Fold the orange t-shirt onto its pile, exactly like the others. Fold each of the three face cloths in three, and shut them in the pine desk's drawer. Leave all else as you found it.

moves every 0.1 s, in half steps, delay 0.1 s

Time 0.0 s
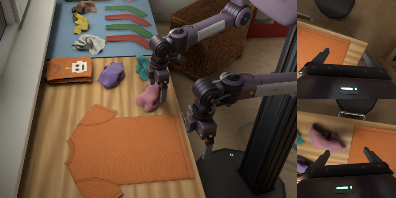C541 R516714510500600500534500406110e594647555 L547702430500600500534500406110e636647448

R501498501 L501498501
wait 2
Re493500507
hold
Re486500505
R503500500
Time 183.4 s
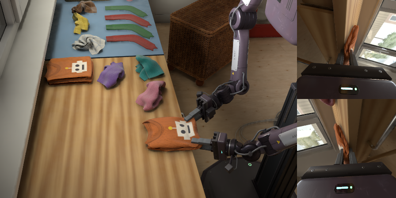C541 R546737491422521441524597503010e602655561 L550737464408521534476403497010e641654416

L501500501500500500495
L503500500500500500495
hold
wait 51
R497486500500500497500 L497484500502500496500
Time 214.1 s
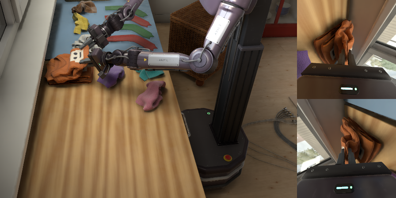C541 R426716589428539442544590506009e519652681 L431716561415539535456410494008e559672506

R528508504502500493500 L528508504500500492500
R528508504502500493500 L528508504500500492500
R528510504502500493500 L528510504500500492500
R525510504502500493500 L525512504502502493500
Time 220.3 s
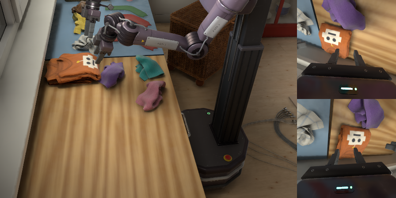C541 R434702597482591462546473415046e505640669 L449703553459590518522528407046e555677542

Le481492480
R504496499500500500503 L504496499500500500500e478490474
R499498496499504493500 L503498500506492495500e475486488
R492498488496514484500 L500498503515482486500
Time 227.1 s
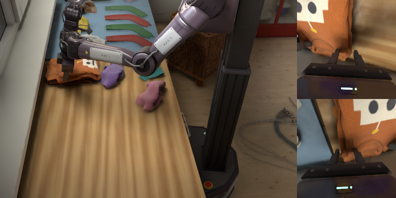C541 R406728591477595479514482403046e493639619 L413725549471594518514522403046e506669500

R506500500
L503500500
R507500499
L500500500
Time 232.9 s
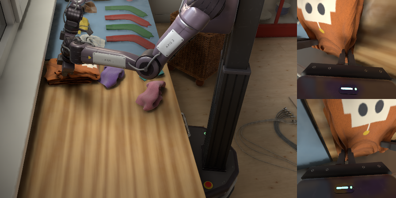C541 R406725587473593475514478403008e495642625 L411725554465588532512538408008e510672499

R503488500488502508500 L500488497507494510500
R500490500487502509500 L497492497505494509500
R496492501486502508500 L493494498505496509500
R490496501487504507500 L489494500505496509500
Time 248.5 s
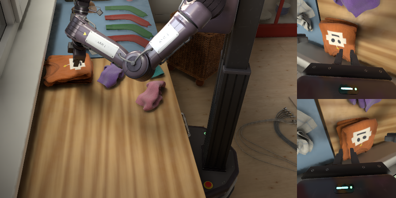C541 R420709597482590460513462408023e502632650 L427709551471590532514538408023e497655474

Le474452481
R511494500503500497503 L510492499499500499504e478460488
R525484506507498496500 L524484497496502493500e484474498
R535476514509496495507 L540478496493504490507
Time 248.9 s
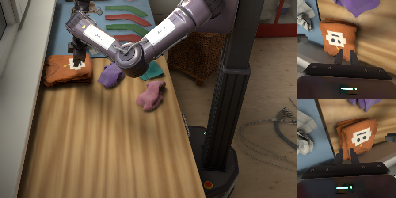C541 R421708597483591462513464408023e502631651 L428708551472591532514537408023e493647470

R541476517510496493500 L545476496492504491500
R535482511509498495500 L534482498495504494500
L516492499497502497500
L504498499
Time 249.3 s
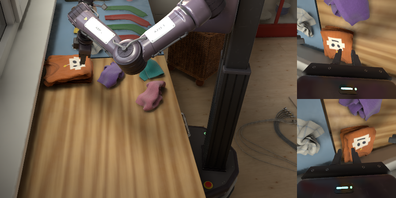C541 R428704600487593467514469406030e503629654 L435704551477593528514532406030e493646470

hold
hold
hold
hold
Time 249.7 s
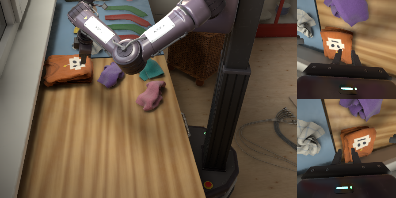C541 R428704600487594467514469406030e503629654 L435704551478593528514531406030e492646471

hold
R503498500
hold
hold
R504498510497500500500 L484502515498498504497
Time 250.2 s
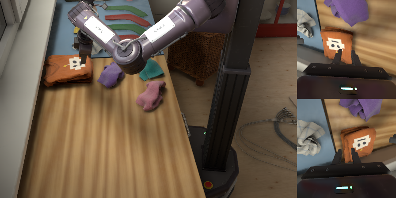C541 R428704600487594467514469406030e503629654 L435704551478593528514531406030e492646471

R506498521496500498500 L465506530497498508494
R508500529496500498500 L458508537497498508500
R508500526496500498500 L458508534497496508490
R509498522494500500500 L461508531497496511500
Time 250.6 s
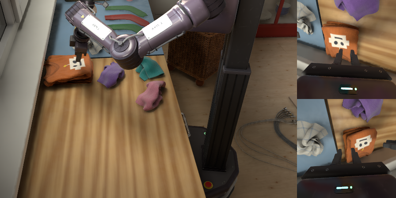C541 R429704605488593465513466407030e505629656 L427706557473593526514530406020e490645477

R509496522 L462510527497498511497
R508498520497500500500 L464510526497498511500
R506498519496500498500 L462510524497496511497
R507498516494500500500 L464510523498496510500
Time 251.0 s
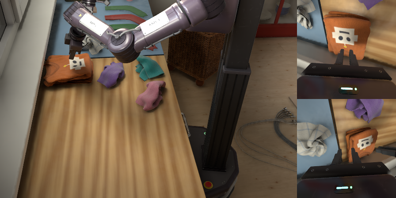C541 R430704610488592462513463408030e508629660 L419708563465591522513529405014e487645485

R507498513494500500500 L465512522498496510496
R507498513 L467512520497496511500
R505498509496500498500 L467512520497498511500
R504498504496500498500 L467512517497498508500
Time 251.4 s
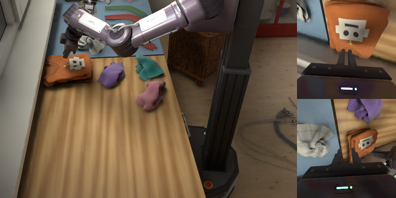C541 R431704613489590458513459410030e510629662 L409712569457588519514527405010e485644495

R503498503497500500500 L466512516498498507500
R503498500497500500500 L466516516497498506500
L466516516497498506500
L468516516498498507500
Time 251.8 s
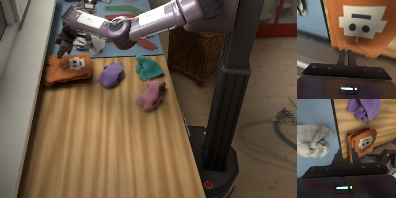C541 R431704614489589456513457410030e510629662 L402715573454587516514526404010e485643502

L473516512498498507500
L480516508497500506500
L487514504498500504500
L494516500
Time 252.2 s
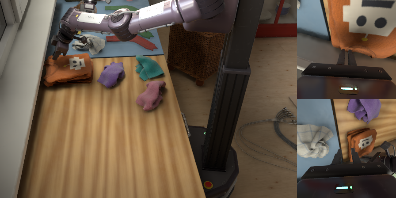C541 R431704614489589456513457410030e510629662 L396719576450586514514524404010e485641513

L497516497
L500516497499500501500
L503514497
L506512497
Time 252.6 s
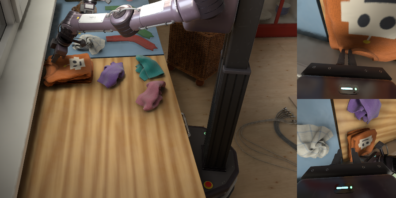C541 R431704614489589456513457410030e510629662 L394724576450585514514524404010e487640520

L507508496
L506502495501500501497
hold
L507498496e503502509
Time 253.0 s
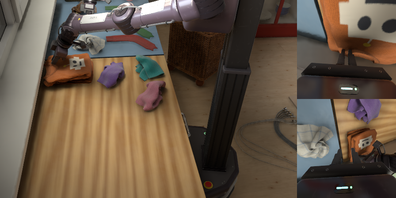C541 R431704614489589456513457410030e510629662 L393726576449585514514524404009e488640524

L508496500e504502513
L510496505e505500514
L510496507500500500506e508498520
L512496510
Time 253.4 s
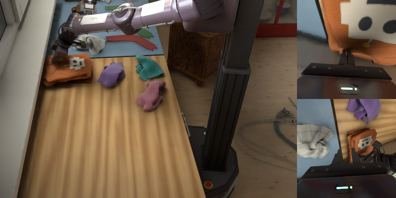C541 R431704614489589456513457410030e510630662 L394726578449585514514524404003e488641524

L514496512
L511496506
hold
hold
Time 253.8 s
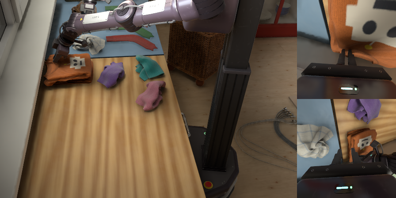C541 R431704614489589456513457410030e510630662 L394726580449585514514524404009e490640528

hold
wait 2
L507494499504498502500
L508494503507498502500e499518479
L508494503508500503500e499522473
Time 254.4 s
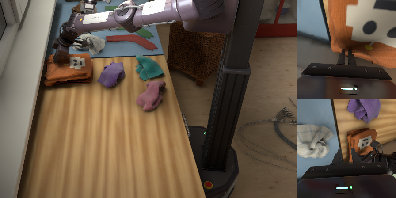C541 R431704614489589456513457410030e510630662 L394726581449585514514525404009e490641528

L508494503507500504500e501516480
L508494506508500503500
L508496509507500502500
L505496506507500502500
